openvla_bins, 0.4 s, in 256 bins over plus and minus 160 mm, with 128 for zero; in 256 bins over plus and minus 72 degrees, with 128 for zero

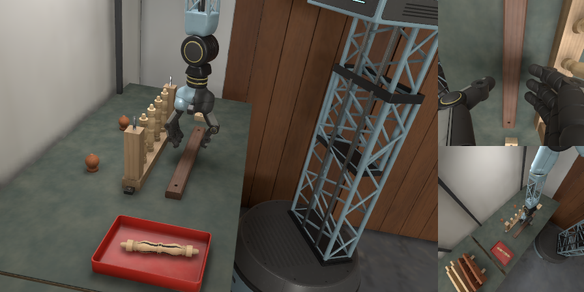R -87 -22 1031, -13 86 49, -98 -18 5, 58, tips 0 -42 176, 30 40 178, 0 40 178, -30 40 178. Camera 571, 13 -86 -49

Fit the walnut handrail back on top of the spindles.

127 135 132 128 128 128 98 128 128 128 128 128 128 128 128 128 128 128 128
